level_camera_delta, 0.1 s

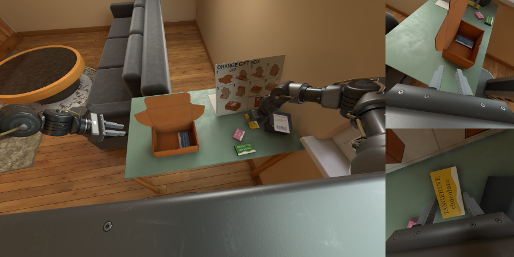R 366 694 478, -3 98 17, 99 0 15, 62. L -321 530 322, 64 71 29, 42 -1 -91, 30. Base. Head -6 58. Camera 709, 0 85 53, 100 0 0

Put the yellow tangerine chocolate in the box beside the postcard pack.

R500500500500500500499 L500500500 B500500500
